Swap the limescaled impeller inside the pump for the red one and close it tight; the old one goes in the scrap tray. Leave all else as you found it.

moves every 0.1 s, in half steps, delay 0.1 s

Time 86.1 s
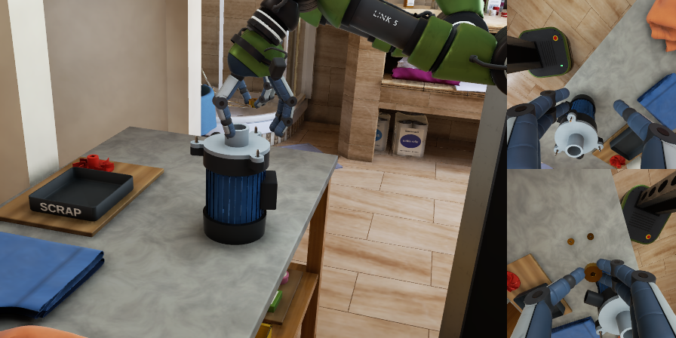C522 R508593565501600499580499439016t500483645i512516646m488517647e605546533 L506576481500600500405500469063t500541645i512460647m488460647e601540460

R503642565501516501500 L474512661501510501500
R501644561501516501500 L476520657501508501500
R501644561501514501500 L479532635501506501500
R501642558501514501500 L486538607501506501500
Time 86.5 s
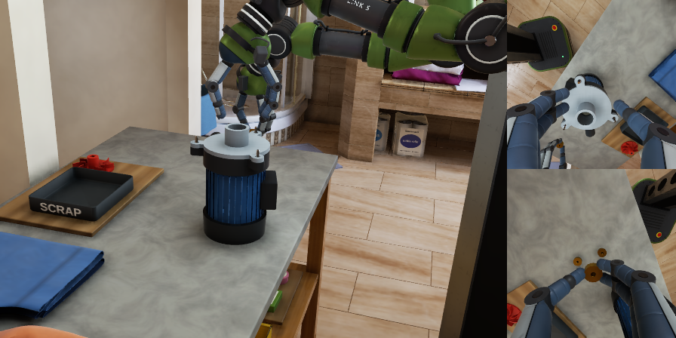C522 R508617576501600499573499432016t500483645i512516646m488517647e599548533 L501578508500600500403500474063t500541645i512460647m488460647e593532473

R502630548501510501500 L493530564
R503612532 L500516530
R504582517501504501500
R504554504
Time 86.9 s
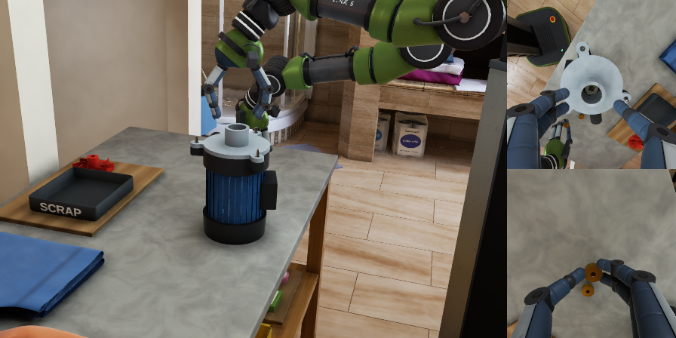C522 R508638584501600499569499428016t500483645i512516646m488517647e590549535 L500583519500600500403500476063t500541645i512460647m488460647e591529477

R503528500 L504498498500500500500
hold
Rt500507498i500494498m500491497
hold
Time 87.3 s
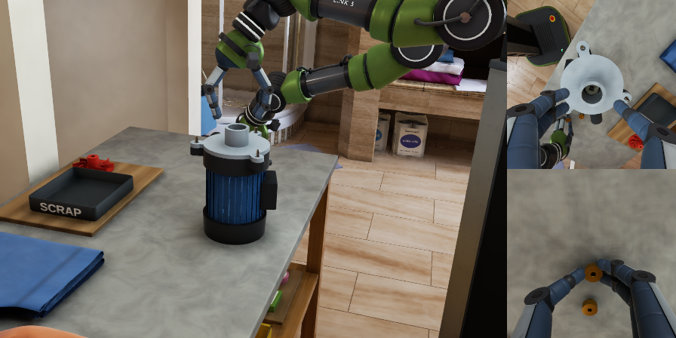C522 R508644584500600500569500427016t500483645i512516646m488517647e589549536 L500583519500600500403500476063t500541645i512460647m488460647e590529477

hold
hold
hold
L503498497
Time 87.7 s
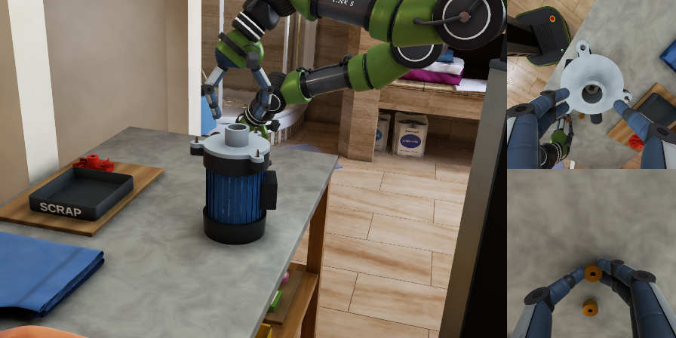C522 R508644584500600500569500427017t500483645i512516646m488517647e589549536 L500583519500600500403500477063t500541645i512460647m488460647e590529477

L501498496
hold
hold
hold
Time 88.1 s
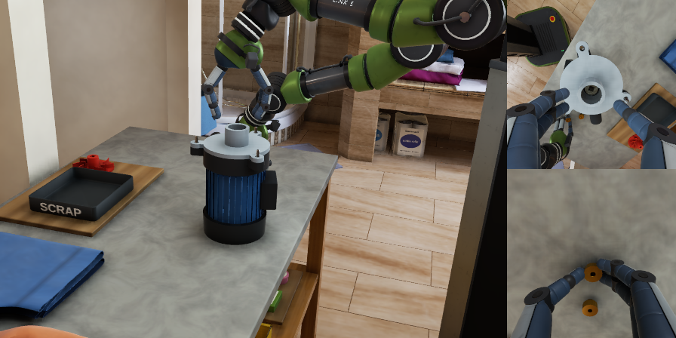C522 R508644584500600500569500427017t500483645i512516646m488517647e589549536 L499583519500600500403500477063t500541645i512460647m488460647e590529477

Rt500506498i500496499m500493498 L503522497t500496500i500504500m500504500
Rt500502499i500499499m500498499 L503546497t500495500i500505500m500505500
Rt500499500i500501500m500501500 L503560497t500495500i500505500m500505500
Rt500498500i500502500m500502500 L501552499t500495500i500505500m500505500
Rt500497500i500503500m500503500 L503532500t500495500i500505500m500505500
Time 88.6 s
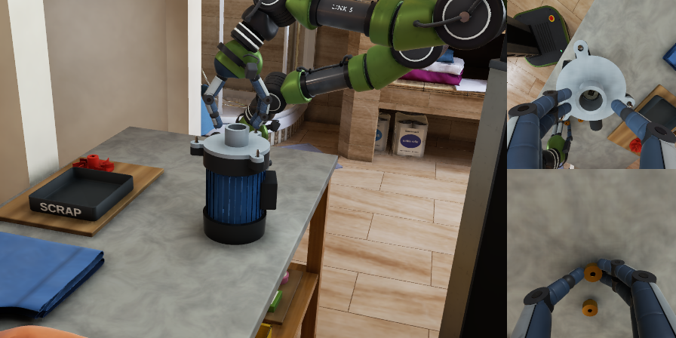C522 R508644584500600500569500427019t500481645i512517646m488518647e589549536 L499590518500600500403500477054t500536645i512465647m488465647e590528477

Rt500496500i500504500m500504500 L503514500t500495500i500505500m500505500
Rt500488500i500512500m500511500 Lt500495500i500505500m500505500
Rt500487500i500513500m500513500 Lt500495500i500505500m500505500
Ri500511500m500510500 Lt500495500i500505500m500505500
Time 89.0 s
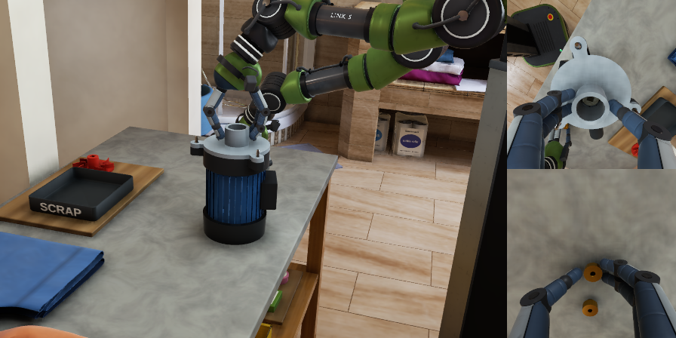C522 R508644584500600500569500427035t500473645i512525646m488525647e589549536 L499593518500600500403500476043t500530645i512470647m488470647e590528477

Lt500499500i500501500m500501500
Lt500488497i500509498m500510498
Lt500476491i500519494m500519494
Lt500468486i500525491m500526491
R501494499 L503494500
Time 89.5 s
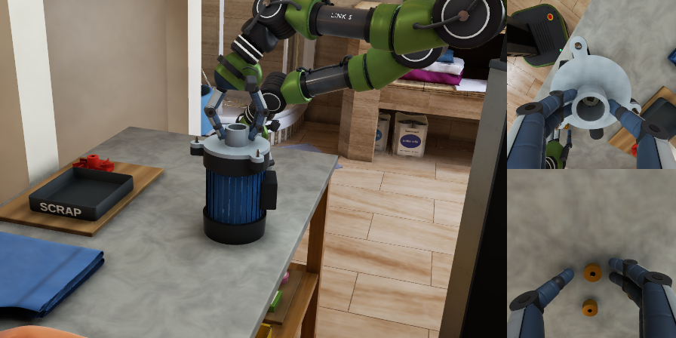C522 R508644584500600500569500427050t500466645i512533646m488533647e589549536 L499594518500600500403500476038t500528645i512472647m488472647e590528477

R503468497 L504476498i500526491m500526491
R501438493 L504452498
R499404475 L510428493500498500500
R498382455 L521410484
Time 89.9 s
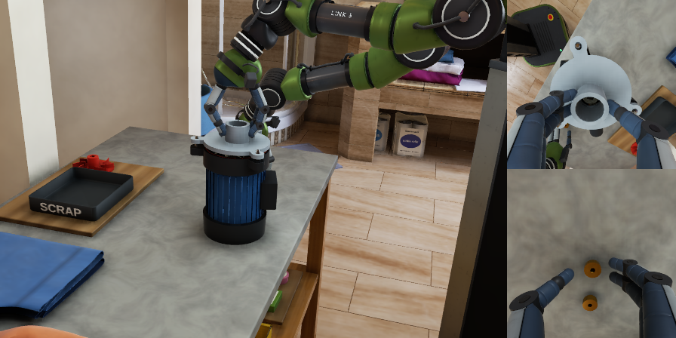C522 R508638584500600500569500427050t500466645i512533646m488533647e592549535 L499589518500600500403500476037t500527644i512472646m488472647e591529477

R496370436 L544396464500496500500
R496364431 L567390445500496500500
R494362427 L592402424500494500500
R494362427500498500500 L608426409499492499500
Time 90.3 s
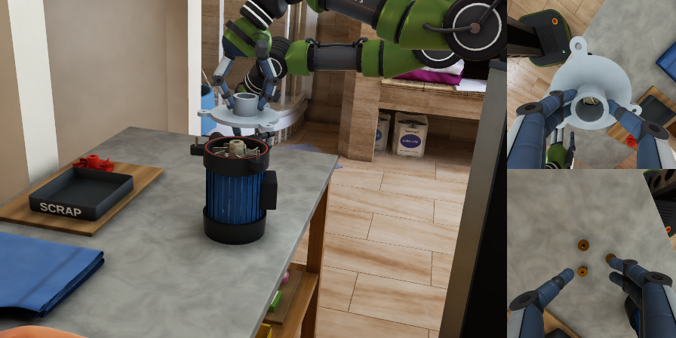C522 R506617574500600500569500427050t500466645i512533646m488533647e601547534 L506573512499600500403499474037t500527644i512472646m488472647e598535471

R494362427 L622458400499492499500
R494366424 L626484396499490499500
R492370420499496499500 L628500393500488497500
R489380408499492499500 L627506394500486497500
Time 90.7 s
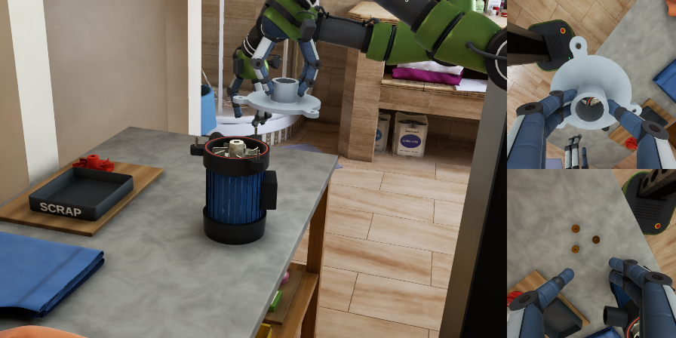C522 R505594562500600501569501428050t500466645i512533646m488533647e602547537 L525566496499600500405499470037t500527644i512472646m488472647e614545460

R488406389499486499500 L618508402499488499500
R486438370499482499500 L601508416499488499500
R487476358499478499500 L567504445
R485504353499476499500 L536502473
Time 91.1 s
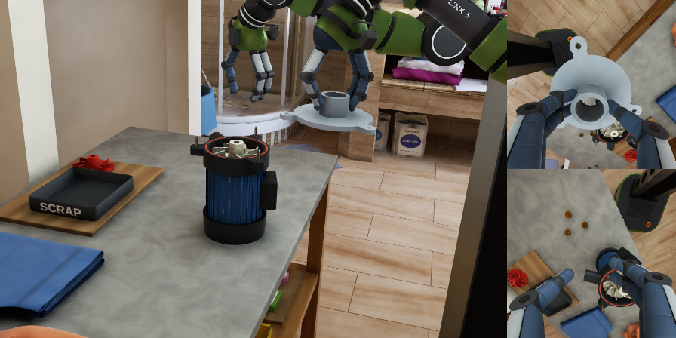C522 R502579543500600501575501434050t500466645i512533646m488533647e597548542 L544567480499600500407499463037t500527644i512472646m488472647e631549450

R486520365499476499500
R488524386497480500500 L504500498
R493516425497486500500
hold
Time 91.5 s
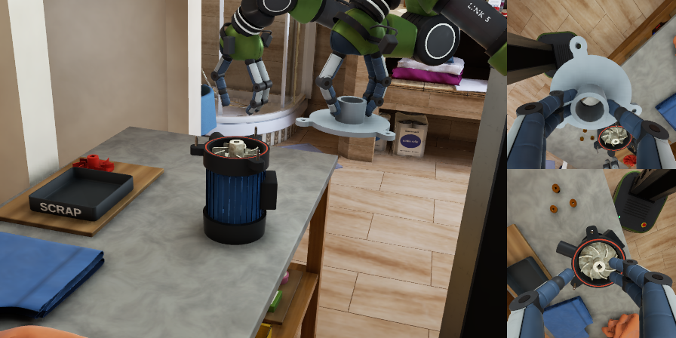C522 R500582522500600501583500444050t500466645i512533646m488533647e591549543 L546567478500600500408500462037t500527644i512472646m488472647e632549450

R501502487
hold
hold
hold
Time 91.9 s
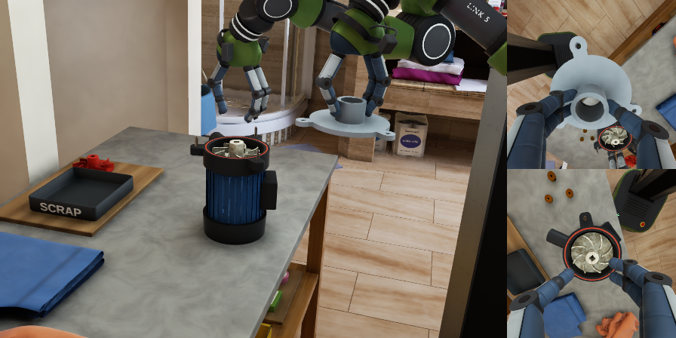C522 R500583519500600500584500445050t500466645i512533646m488533647e590549543 L546567478500600500408500462037t500527644i512472646m488472647e632549450

hold
hold
R501498499 L501500501
hold
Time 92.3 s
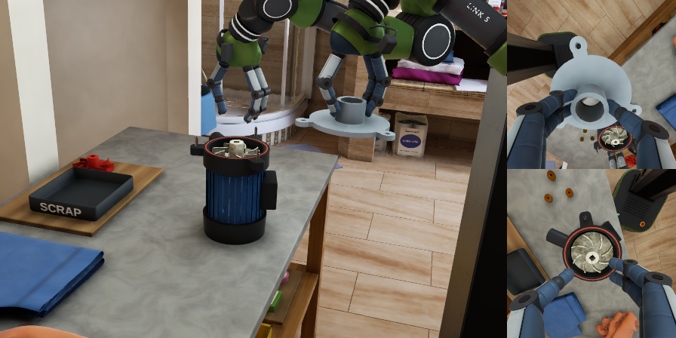C522 R499583519500600500584500445050t500466645i512533646m488533647e590549543 L546567478500600500408500462037t500527644i512472646m488472647e632549450

hold
hold
R503522500t500504500i500496500m500495499
R504546501t500505500
R504566501t500505500i500495500m500495500
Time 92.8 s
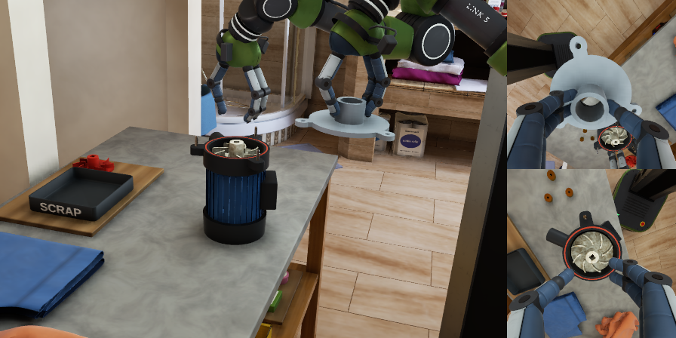C522 R499584519500600500584500445046t500468645i512531646m488531646e591549543 L546567478500600500408500462037t500527644i512472646m488472647e632549450

R504570501t500505500i500495500m500496500
R503562500t500505500i500496500m500496500
R503550500t500505500i500496500m500495500
R503530500t500505500i500496500m500495500
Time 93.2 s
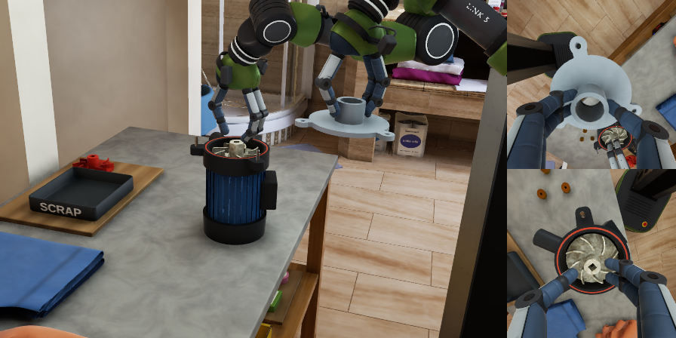C522 R499596519500600500584500445035t500474645i512526646m488526646e593549544 L546567478500600500408500462037t500527644i512472646m488472647e632549450

Rt500505500i500496500m500496500
Rt500505500i500496500m500496500
Rt500505500i500496500m500496500
Rt500505500i500496500m500496500
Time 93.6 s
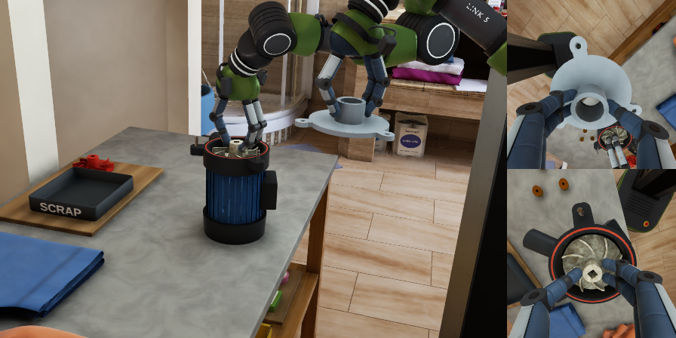C522 R499599519500600500584500445025t500480645i512522646m488521646e593549544 L546567478500600500408500462037t500527644i512472646m488472647e632549450

Rt500501500i500496500m500496500
R503500500t500499500i500496500m500501500
R503496500t500505498i500498499m500497499
R501474501t500516494i500491497m500489497 Lt500471489
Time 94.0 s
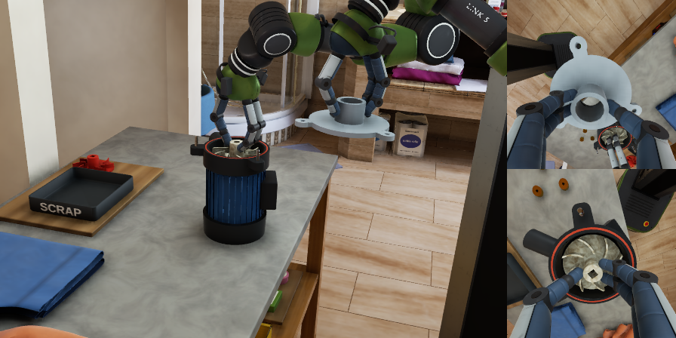C522 R499599519500600500584500445021t500480646i512518647m488519647e593549544 L546567478500600500408500462037t500527644i512472646m488472647e632549450

R501446501t500521491i500487495m500485495
R501422501
R500414508500504500500t500517493i500486495m500485494
R485416540500522500500t500518493i500485495m500483494
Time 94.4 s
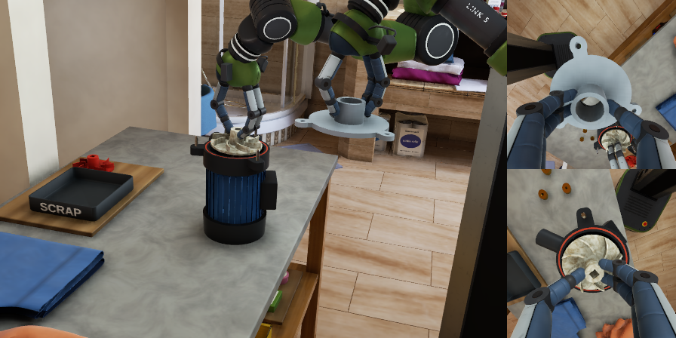C522 R499588519500600500584500445018t500484644i512518646m488519647e592549544 L546567478500600500408500462037t500527644i512472646m488472647e632549450

R468424579500542500500t500520491i500483493m500481493
R451434613500558500500t500522489i500481492m500480491
R445444628501564499500t500523488i500480492m500479491
R442450637503564500500
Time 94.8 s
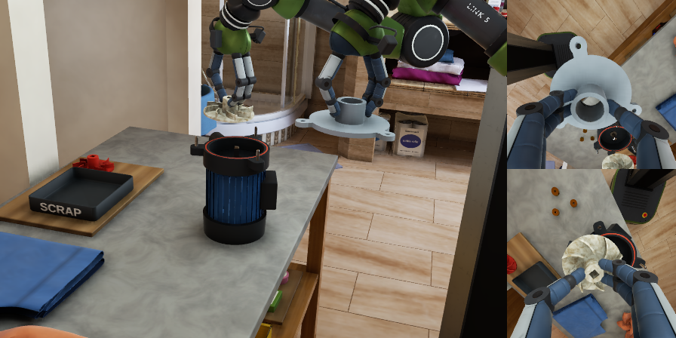C522 R492577535500600499565499424017t500484644i512518646m488519646e584549540 L546567478500600500408500462037t500527644i512472646m488472647e632549450

R442454637503564500500t500523489
R442458640503562500500
R442462640501562501500
R441466641503560500500
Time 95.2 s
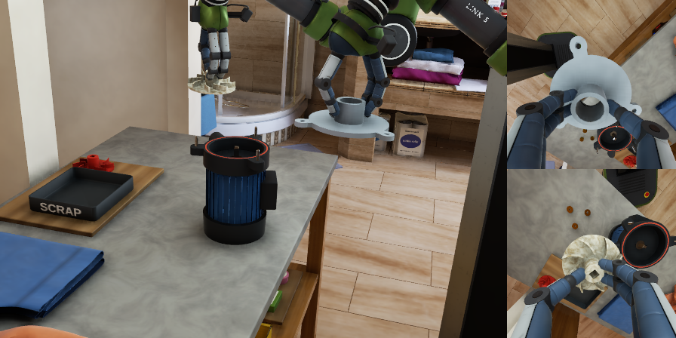C522 R483570558500600499534499406017t500484644i512518646m488519646e568548540 L546567478500600500408500462037t500527644i512472646m488472647e632549450

R440468643503558500500
R440468643503554500500
R440468643501552501500
R441468641501548501500
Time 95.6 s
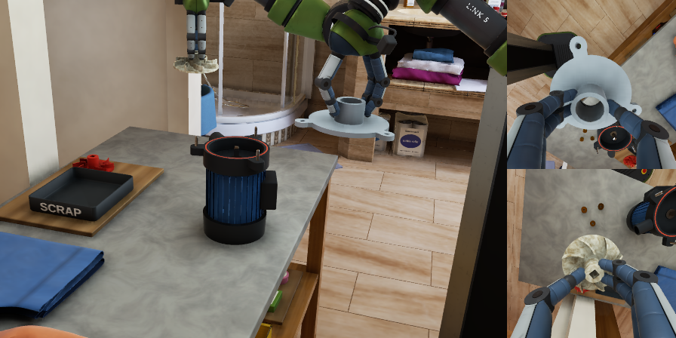C522 R472565582500600500503500400017t500484644i512518646m488519646e550543547 L546567478500600500408500462037t500527644i512472646m488472647e632549450

R441468641501546501500
R444468641503544500500
R442468640503544500500
R442468640501542501500
